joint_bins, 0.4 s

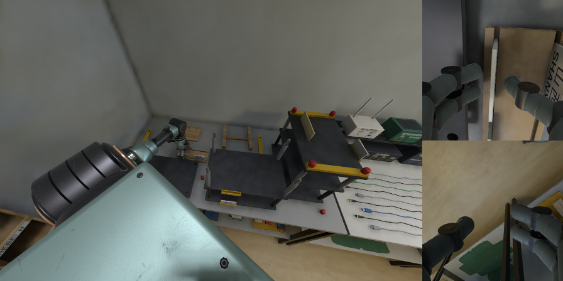R joints -40 12 130 0 -85 -70, 227 -301 883, 9 -15 -98, 21 97 -12, 36, tips 0 -27 145, 12 26 147, -12 26 147. L joints 4 40 72 42 -83 -161, 402 521 851, -5 -3 -100, 86 51 -6, 22, tips 0 20 146, 12 -19 147, -12 -19 147. Torso joints 856. Base. Head 40 50. Camera 110 51 1613, 49 41 -77, 64 -77 0

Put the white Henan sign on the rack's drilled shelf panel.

128 128 128 128 128 128 73 128 128 128 128 128 128 128 128 128 128 128 128 128 128 128 12 128 125 128 128 132 128 128 132 128 128 128 128 128 128 128
